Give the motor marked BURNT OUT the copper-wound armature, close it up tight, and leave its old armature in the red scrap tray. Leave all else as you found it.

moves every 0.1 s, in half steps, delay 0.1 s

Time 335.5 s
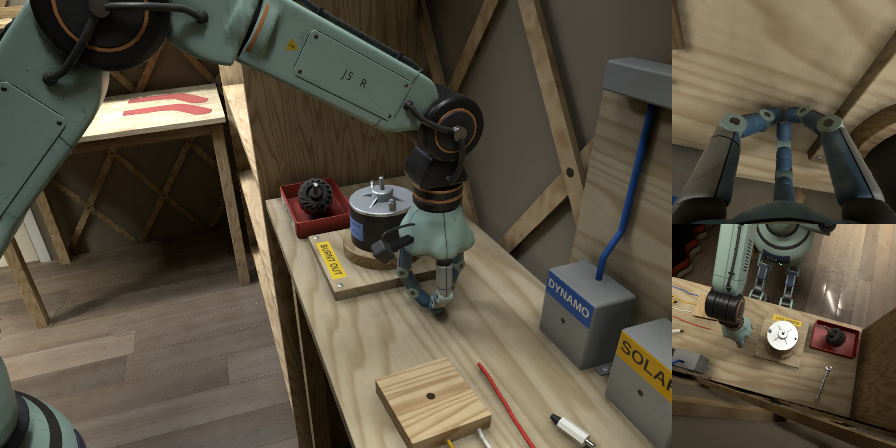C529 R526607386500600500490500599005t500489646i508505646m491505646e451506366

R500464504498494500500
R495452512500480500500
R491446521502464500500
R486428533500446500500
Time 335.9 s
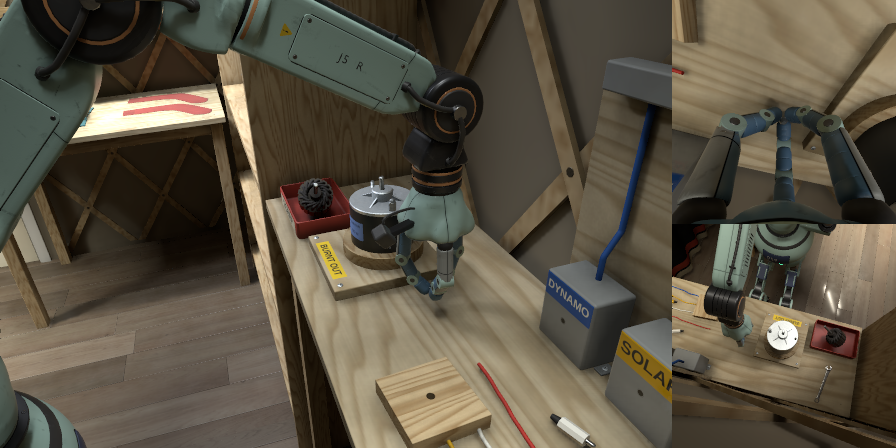C529 R526599388500600500479500598005t500489646i508505646m491505646e447503366

R483414543500428500500
R481410551500418500500
R478412557500416500500
R474422566500412500500
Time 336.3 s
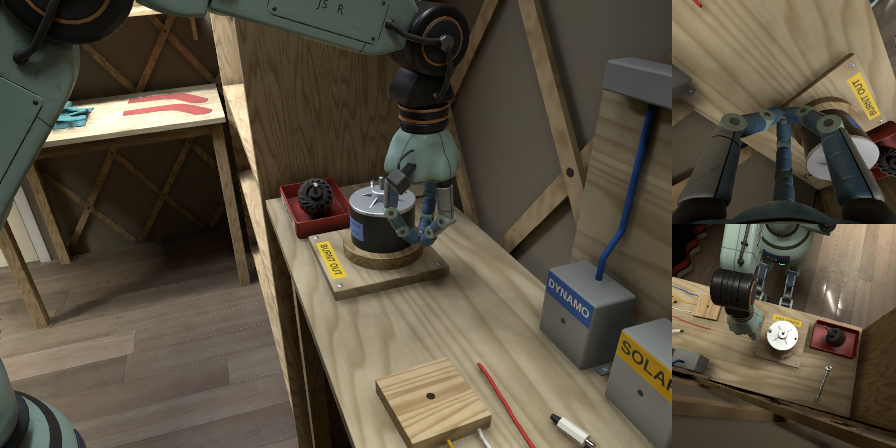C529 R522581398500600500431500573005t500489646i508505646m491505646e442499368

R471436574500410500500
R466458586500410500500
R464478594500414500500
R466496590500420500500
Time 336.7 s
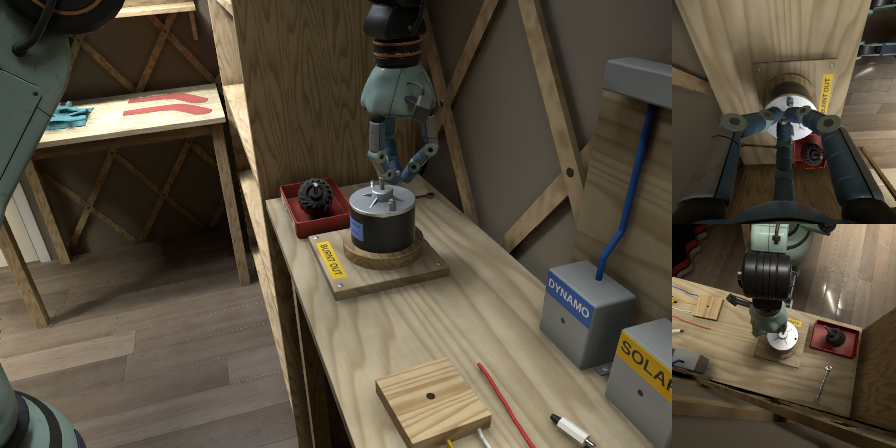C529 R515569416500600500401500514005t500489646i508505646m491505646e439500374

R471508574502430500500
R479518551502442502500
R488528529500456500500
R497532512500474500500
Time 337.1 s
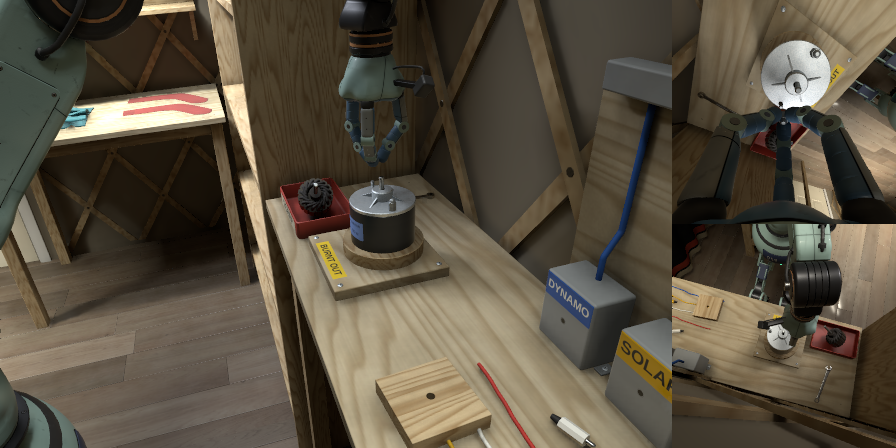C529 R510571430500600499406500466005t500489646i508505646m491505646e439502379

R500532502502486500500
R500520498502494500500
hold
hold
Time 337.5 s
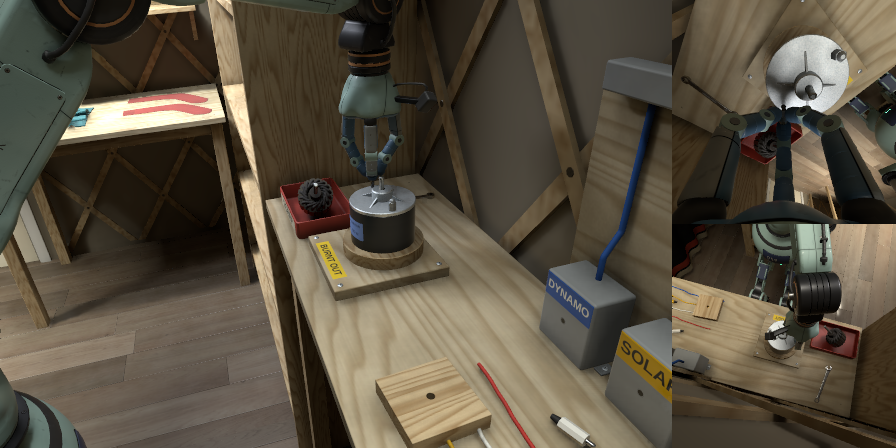C529 R510576430500600500410500456005t500489646i508505646m491505646e440502380

R500500500500500500500
hold
R500502500
R500506500
R500508500
R500508500
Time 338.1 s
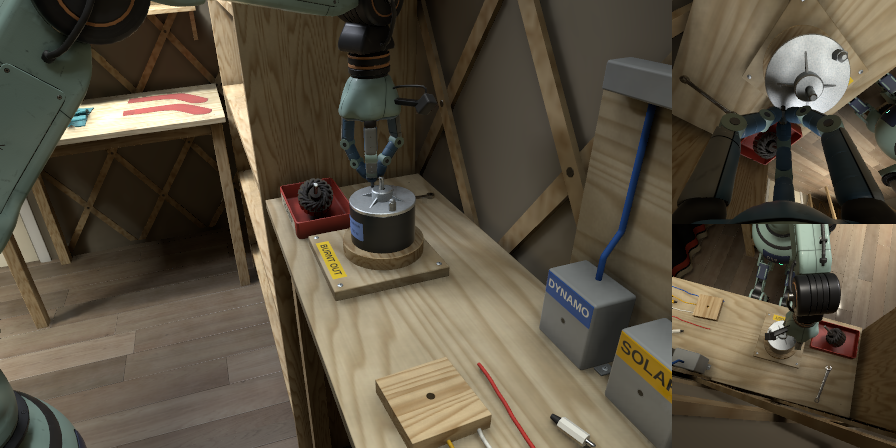C529 R510577430500600500410500456005t500489646i508505646m491505646e440502380

R500508500
R500508500
R500510500i486493491m513494493
R500508500
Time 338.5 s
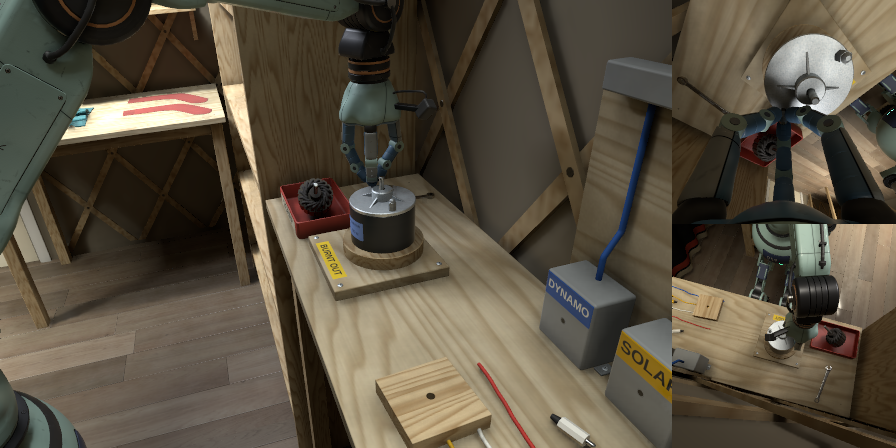C529 R510579430500600500410500456005t500489646i508505646m491505646e440502380

R500506500
R500502500
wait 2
R500500500496546498500
R500500502494592498500
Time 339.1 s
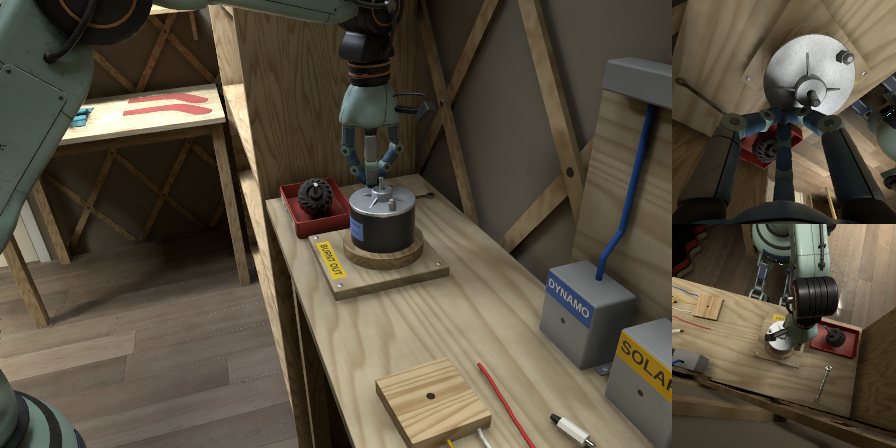C529 R510580430500600500408500460005t500489646i508505646m491506646e440503380

R500500502492610495500
R500500502492610493500
R500500502493610492500
R500500502495610492500
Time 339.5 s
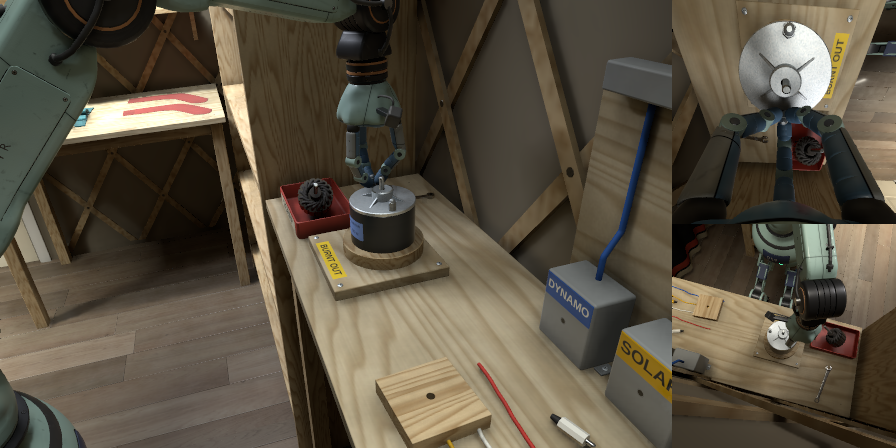C529 R510580431502600493408505539005t500489646i508505646m491506646e440504382

R500500502497610490500
R500500502499612490500
R500500500501612490500
R500500500503610490500
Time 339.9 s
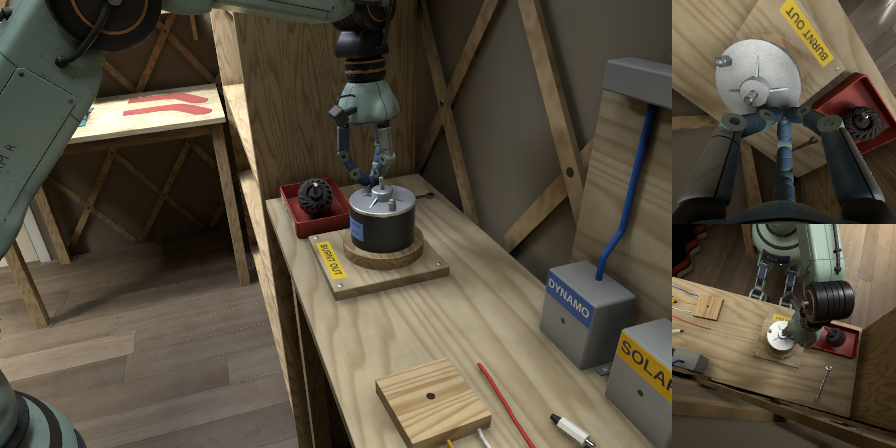C529 R510580431503599490468511594005t500489646i508505646m491506646e441505383

R500500500503610488500
R500500500503610490500
R500500500503612490500
R502500500503610490500t500509496i486494491m512492492
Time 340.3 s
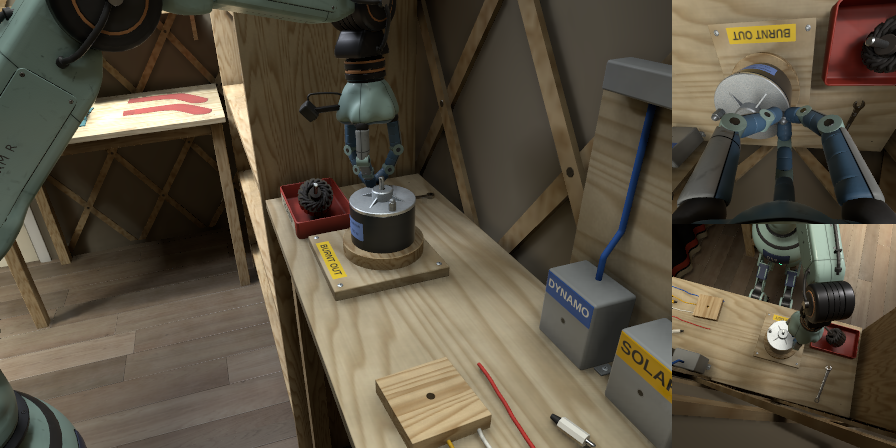C529 R510580431502599490549508587005t500489646i508505646m491506646e441505383

R500500500503610488500
R500500500503610488500
R500500500503610490500
R502500500503610490500
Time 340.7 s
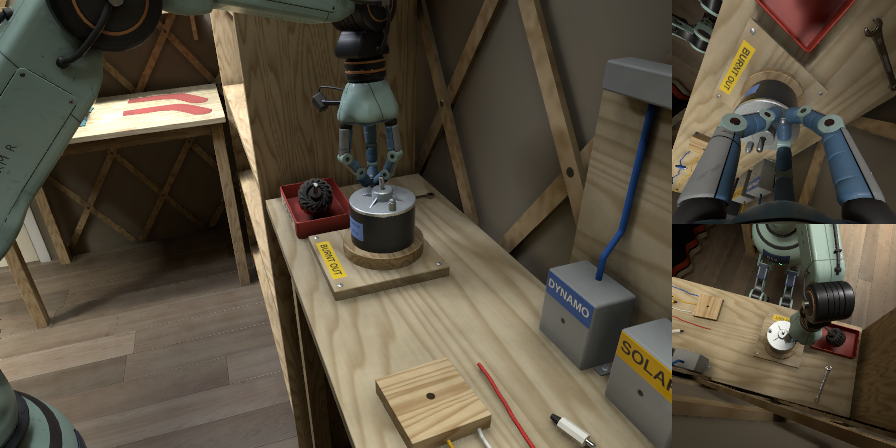C529 R510580431503599490597500524005t500489646i508505646m491505646e441505383

R500500500503612490500
R500500500503610488500
R500500498503608488500
R500500498503610490500
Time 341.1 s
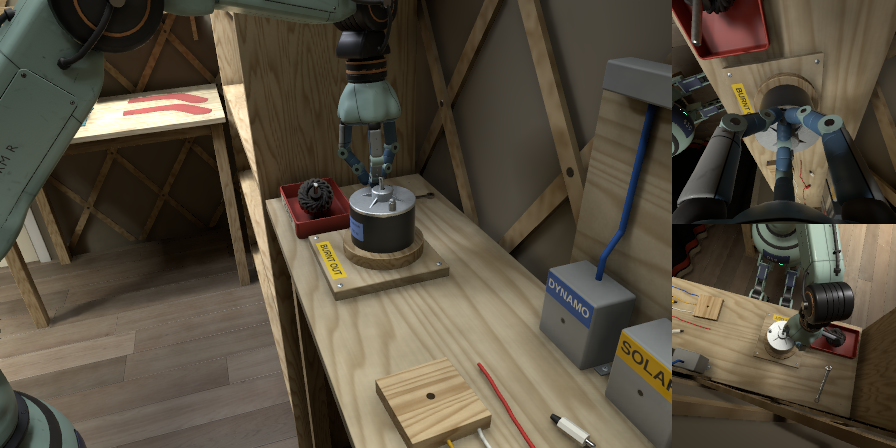C529 R510580431503599490583492444005t500489646i508505646m491505646e441505383

R500500500503612490500
R500500500503612488500
R500500500503610488500
R500500500503604490500
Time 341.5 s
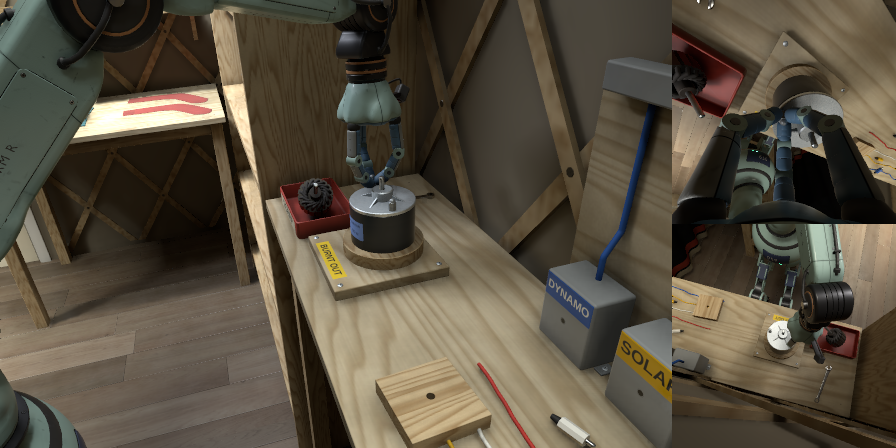C529 R510580431503599490513490401005t500489646i508505646m491506646e441504383

R500500500500564494500
R500500500500524498500
hold
hold
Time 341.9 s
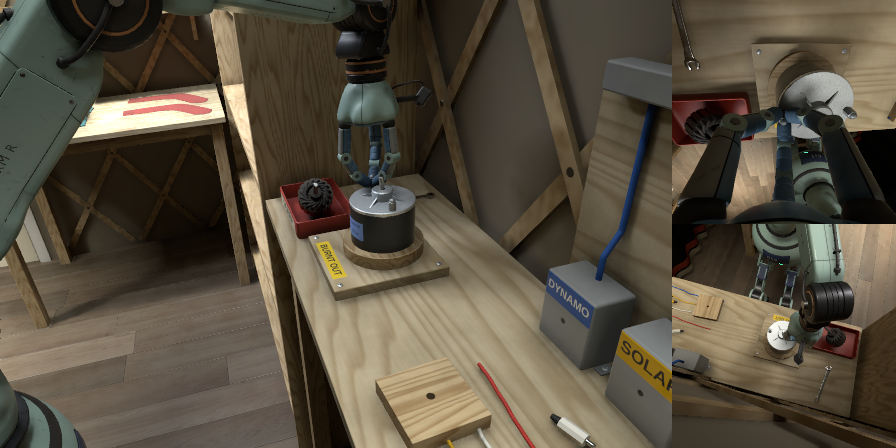C529 R510580431503599490474491404005t500489646i508505646m491506646e441505383

R500496500t500504498i493497496m507496496
R500490502500492500500t500501500i499500500m501500500
R500486502498452504500t500498500i502501500m498501500
R500484500497408508500t500497500i503501500m498501500
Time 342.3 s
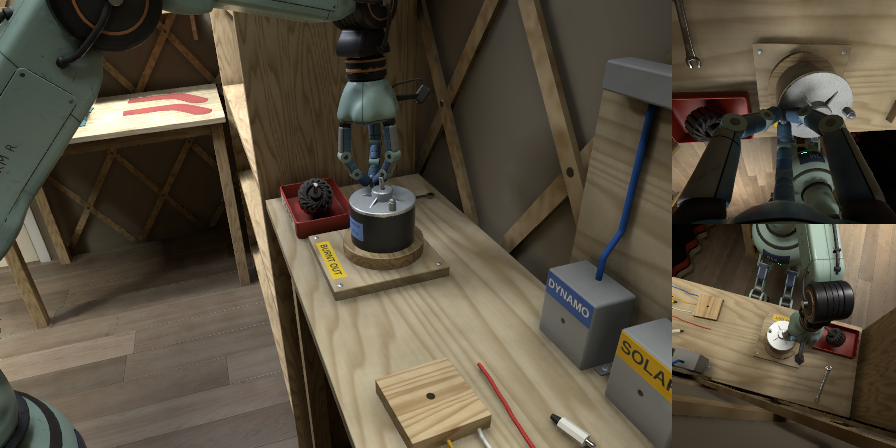C529 R510578431503599490489490401008t500488647i509507647m489507647e440504383

R500492500497388512500
R500498500497386512500t500498500m498501500
R500500500497386510500i502501500
R500500500497384510500t500499500
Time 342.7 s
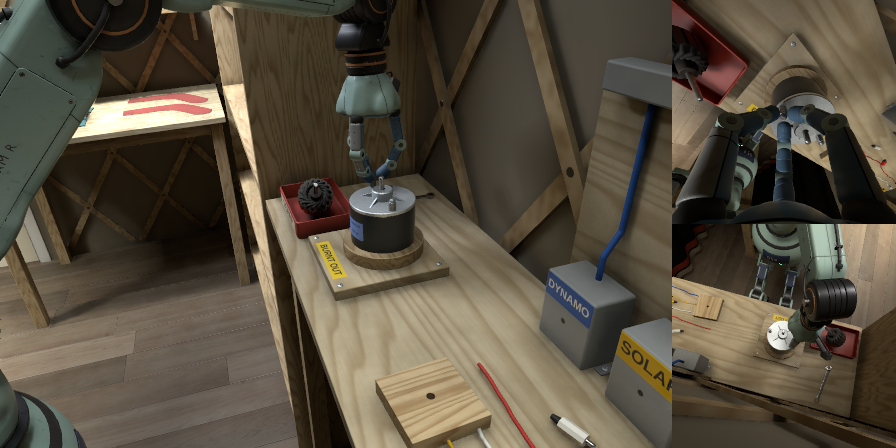C529 R510577431503599490568491427012t500486646i512507646m488507646e440504383

R500500500497384512500
R500500500497384512500m499500500
R500500500497384512500
R500500500497384510500
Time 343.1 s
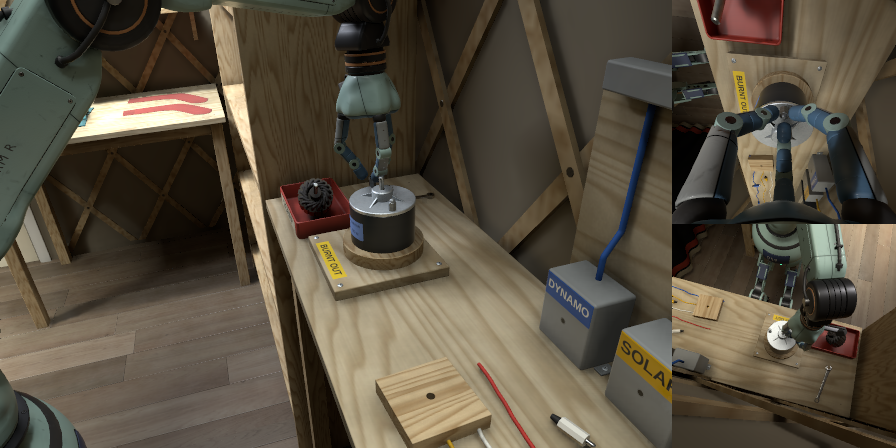C529 R510577431503599490600497494014t500485646i513508646m487508646e440504383

R500500500497384510500
R500500500497384512500i501500500
R500500500497386512500
R500500500497386510500
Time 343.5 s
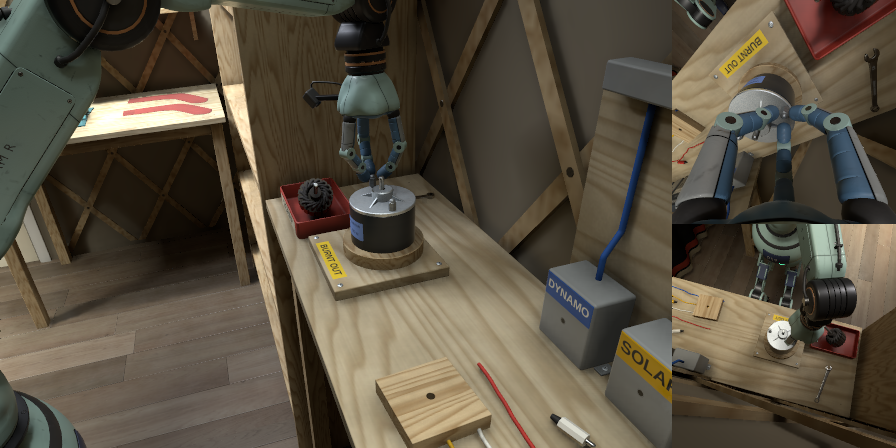C529 R510577431502599490561506579015t500485646i513508646m487508646e440504383

R500500500497384510500
R500500500495382512500
R500500500495384512500
R500500500497386510500
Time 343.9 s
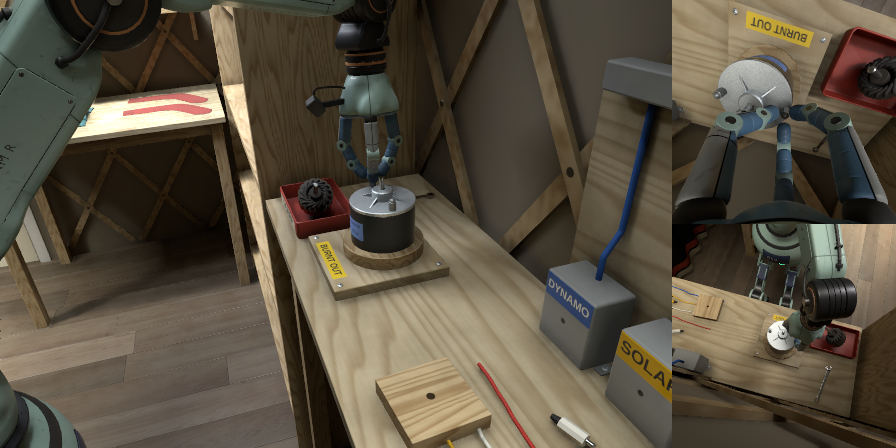C529 R510577431502599489479511597015t500485646i514508646m487508646e441504383

R500500500497384510500
R500500500497384512500
R500500500497384512500
R500502500497384510500
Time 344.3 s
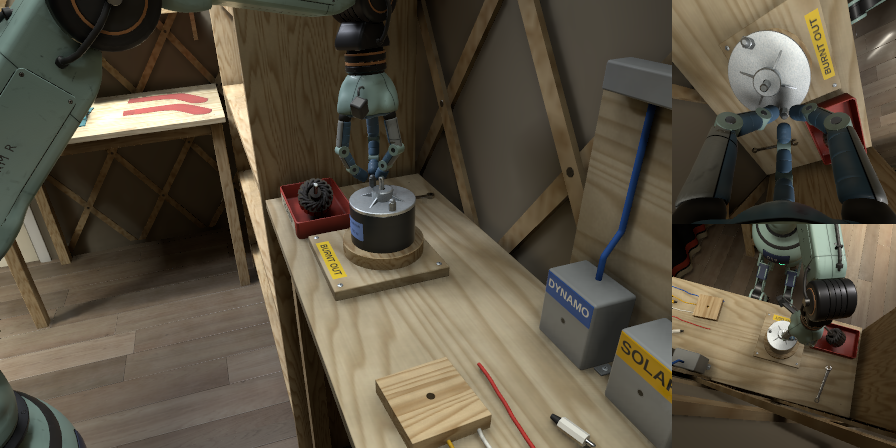C529 R510577431502599490411507545015t500485646i514508646m487508646e441504383

R500504500497386510500
R500508500497392510500
R500512500498432506500
R500512500500476502500
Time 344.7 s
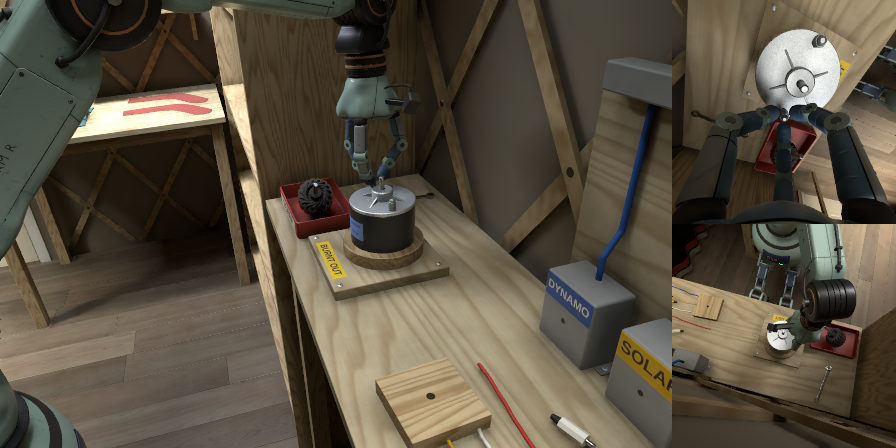C529 R510579431503599490403500476015t500485646i514508646m487508646e440504383

hold
R500502500500500500500
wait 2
Rt500504500i497498500m504498500
hold
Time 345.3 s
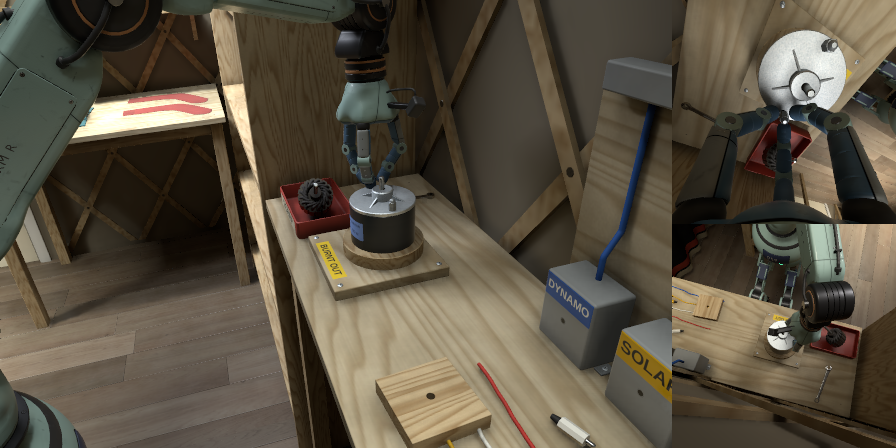C529 R510580431503599490403500474015t500485646i514508646m487508646e441504383

Rt500505500i496498500m504498500
Rt500505500i496498500m505497500
Rt500501500i499500500m501500500
Rt500504498i495497497m506497497
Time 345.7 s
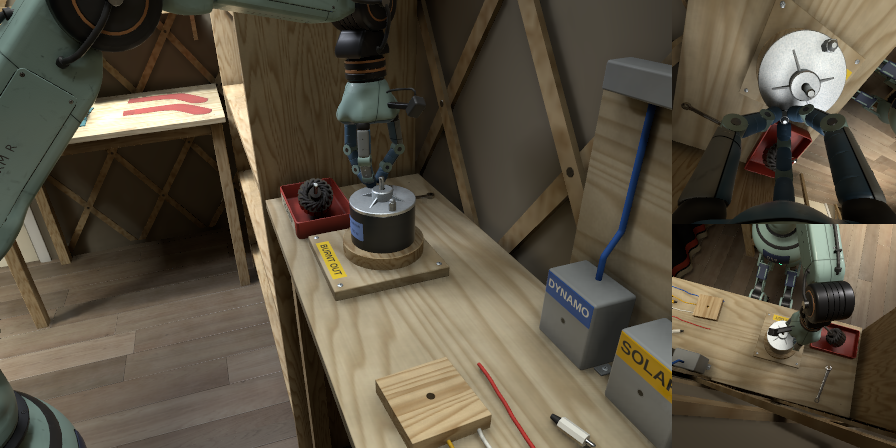C529 R510579431503599490403500474008t500489647i511506647m490506648e441504383

Rt500508495i490494493m511494492
Rt500511494i487492492m514492491
R500500498500526498500
R500500498502572494500
R500500498503604490500
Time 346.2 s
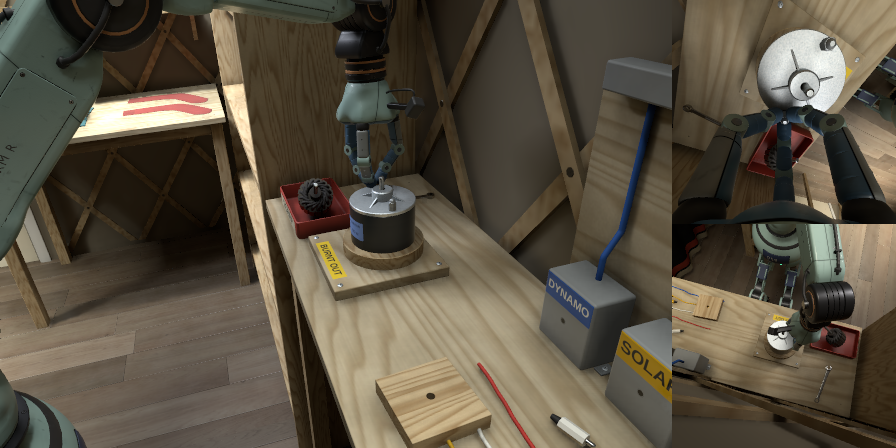C529 R510580431503599490401502489005t500490646i510505646m491505646e441505383

R498500500503614490500m512492492
R498500500503614490500
R500500500503616490500
R500500500503616488500
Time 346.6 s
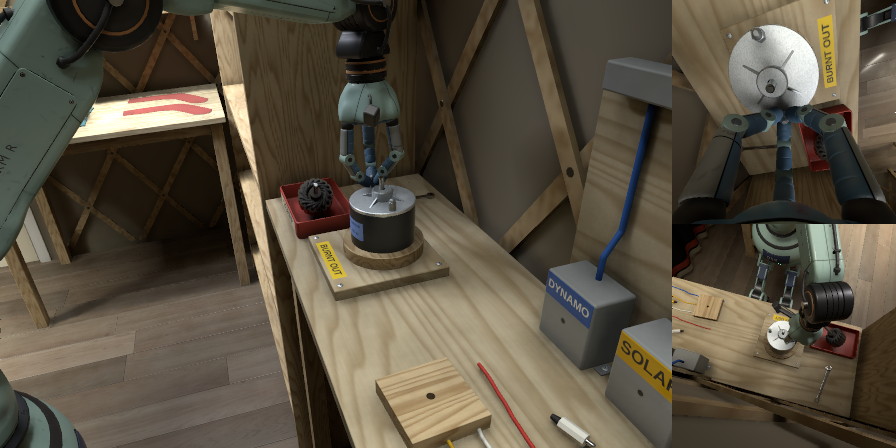C529 R510580431502599490426509567005t500490646i510505646m491505646e441505383

R500500500503616488500
R498500500503614490500
R500500500503616490500
R500500500503618490500
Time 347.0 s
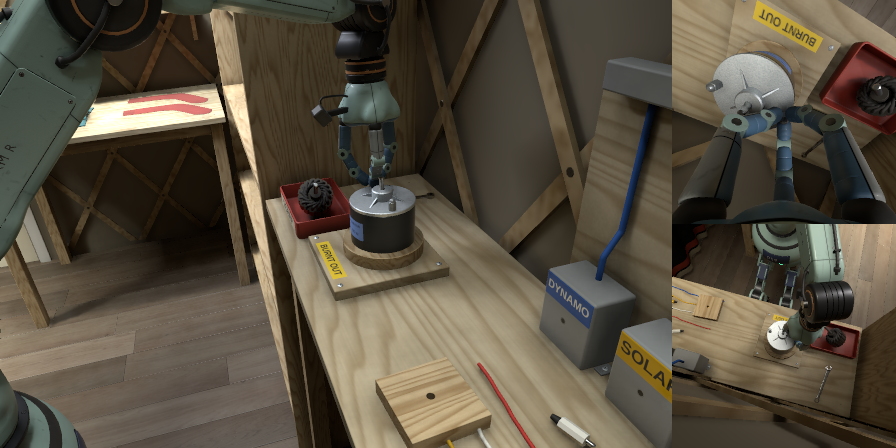C529 R510580431503599490504510599005t500490646i509505646m491505646e441505383

R500500500503616488500
R500500500503614488500i488495493
R500500500503614490500
R500500500503616490500
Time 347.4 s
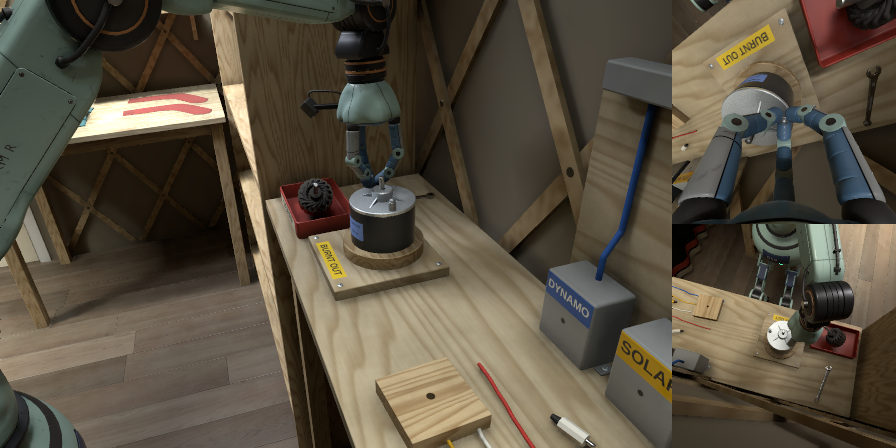C529 R510580431503599490579504561005t500490646i509505645m491505646e441505383

R500500500503616488500
R500500500503616488500
R500500500503616490500
R500500500503616490500
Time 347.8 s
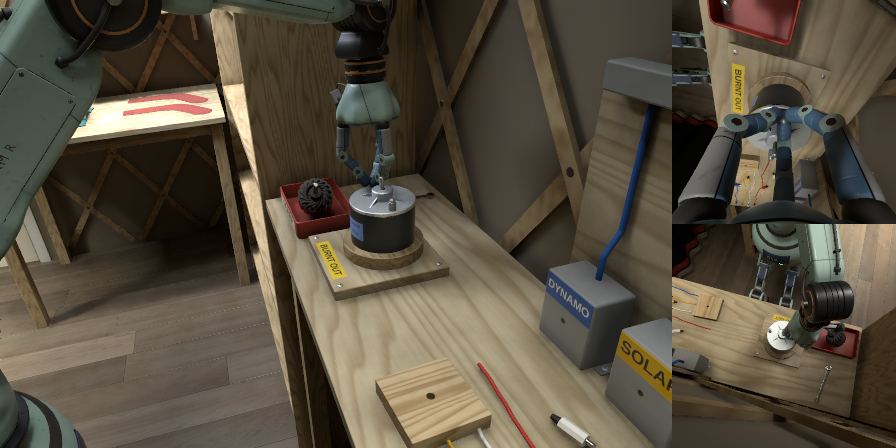C529 R510580431503599490599496489005t500490646i509505645m491505646e441504383

R500500500503614488500
R500500500503614488500
R500500500503616488500
R500500500503616490500
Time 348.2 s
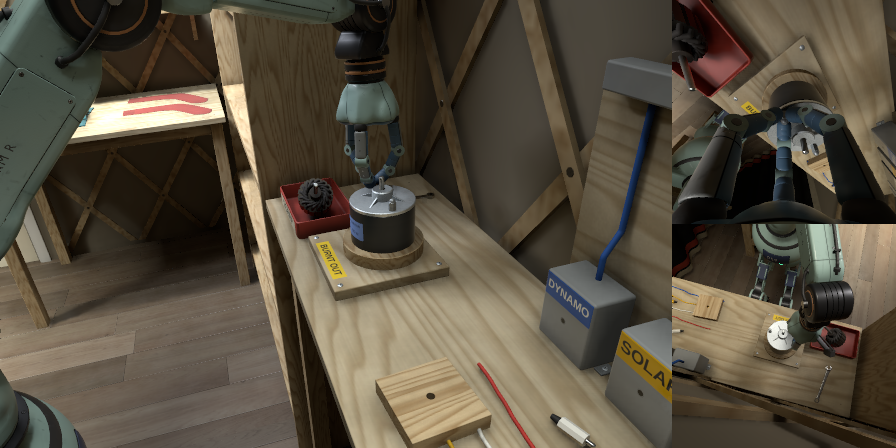C529 R510580431503599490546490412005t500490646i509505645m491505646e440504383

R500500500503616490500
R500500498501590492500
R500500498500546496500
hold
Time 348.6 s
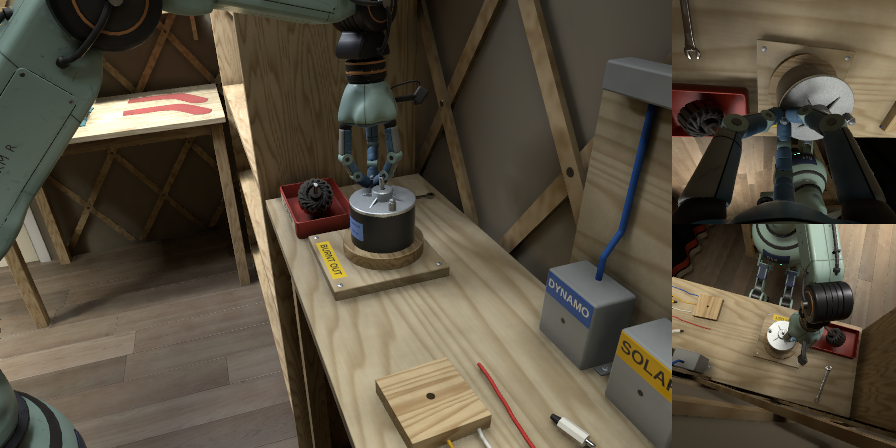C529 R510580431502599490475491404005t500490646i510505645m491505646e441505383

hold
R500494500t500508496i491496496m509493495
R500490498498490500500t500503499i497498499m503498499
R500486498498450504500t500499500i501500500m499500500
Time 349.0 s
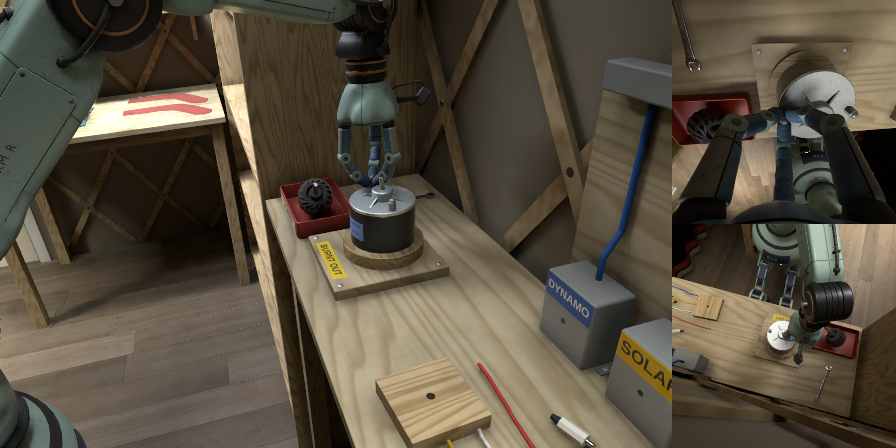C529 R510580431502599490474491404005t500490646i510506646m491505647e441504383

R500484498497408508500t500497499i503501499m498502499
R500490500497390510500t500498499m498502499
R500498500497386512500i501501500
R500502500497384512500t500498501i501501501
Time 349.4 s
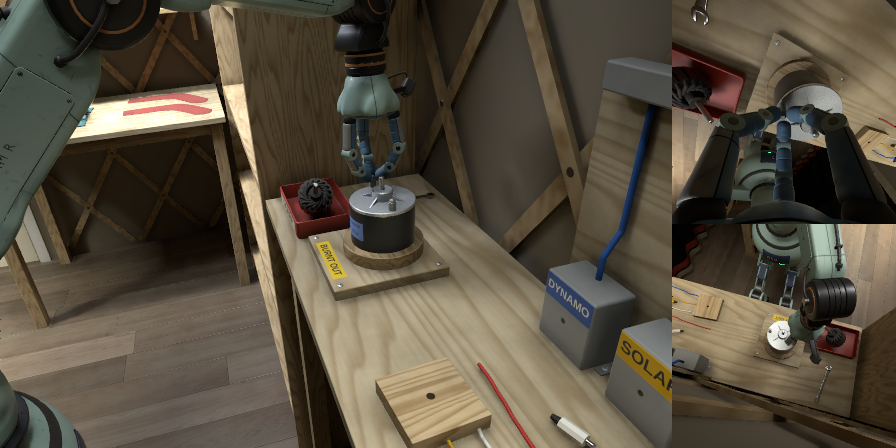C529 R510577431503599490540489409010t500487646i512506645m489507646e440504383

R500502500497384512500m499501500
R500500500497384512500i501501501
R500500500497384512500t500499500m499501501
R500500500497384510500
